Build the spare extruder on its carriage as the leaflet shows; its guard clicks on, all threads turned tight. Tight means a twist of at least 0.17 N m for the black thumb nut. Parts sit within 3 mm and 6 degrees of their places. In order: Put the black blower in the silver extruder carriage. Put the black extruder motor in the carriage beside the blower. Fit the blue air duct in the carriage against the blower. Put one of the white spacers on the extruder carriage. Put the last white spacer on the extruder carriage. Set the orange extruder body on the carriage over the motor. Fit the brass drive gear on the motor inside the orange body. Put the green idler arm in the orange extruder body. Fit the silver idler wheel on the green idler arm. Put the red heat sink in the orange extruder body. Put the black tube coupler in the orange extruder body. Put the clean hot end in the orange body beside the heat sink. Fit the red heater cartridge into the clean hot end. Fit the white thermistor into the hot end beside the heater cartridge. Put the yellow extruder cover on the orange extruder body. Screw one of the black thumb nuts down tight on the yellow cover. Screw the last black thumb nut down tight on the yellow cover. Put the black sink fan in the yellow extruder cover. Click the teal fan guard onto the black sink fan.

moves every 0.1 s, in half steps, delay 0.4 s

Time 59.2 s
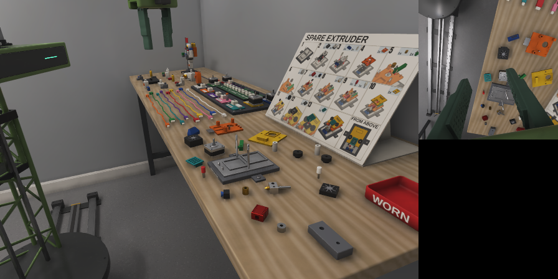C523 R468520430499600500568500573052e437342433

R529606508499526498500
R519596505500520497500
R512580503499512498500
R506556501
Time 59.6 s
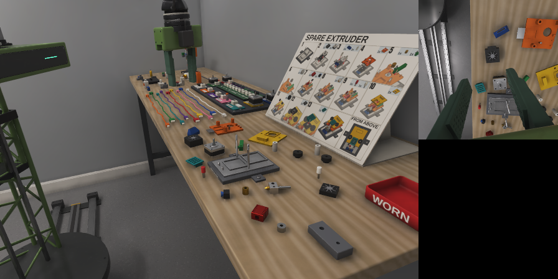C523 R480544433499600500581501559052e462363434

R503536500502502499500
R500518500
R499506498500500500500
hold
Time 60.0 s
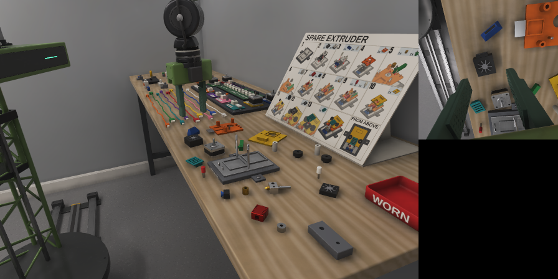C523 R484564434500600500588500548052e478383435

R500500500
hold
R499512498
R495532494
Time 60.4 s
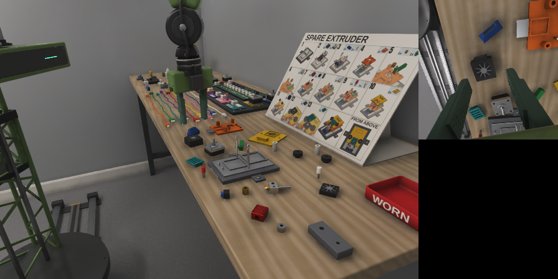C523 R484567434500600500588500547052e482388434

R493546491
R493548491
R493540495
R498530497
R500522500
